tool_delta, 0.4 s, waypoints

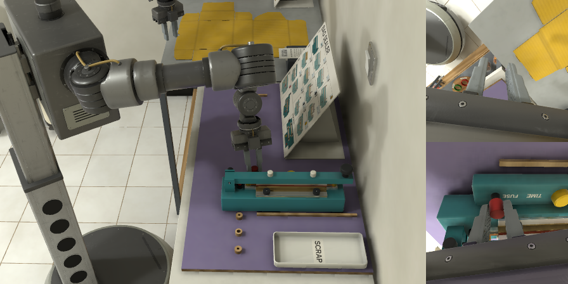R 63 1090 1141, 7 94 -34, 98 0 20, 21. L -216 988 1782, 0 100 0, 82 0 57, 28. Base. Camera 1973, -4 65 76, 100 6 0

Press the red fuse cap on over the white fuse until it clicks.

R500500500500500500515 B500500500
